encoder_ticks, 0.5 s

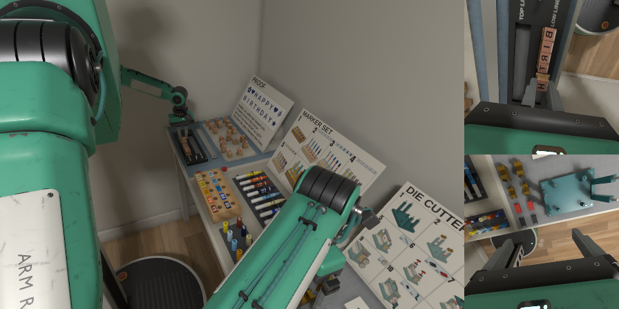R joints -3 60 -6 122 60 -98 31, 405 -423 267, 0 0 -100, 0 -100 0, 110. L joints -20 56 -14 106 47 -70 -66, 333 463 62, -1 -1 -100, -100 -5 1, 19. Torso joints 880. Base. Camera 187 -626 740, 28 76 -59, 94 -34 1
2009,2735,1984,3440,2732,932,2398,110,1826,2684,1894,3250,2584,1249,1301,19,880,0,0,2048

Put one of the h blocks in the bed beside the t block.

2009,2735,1984,3440,2732,932,2397,110,1850,2651,1863,3193,2562,1276,1278,0,880,0,0,2048
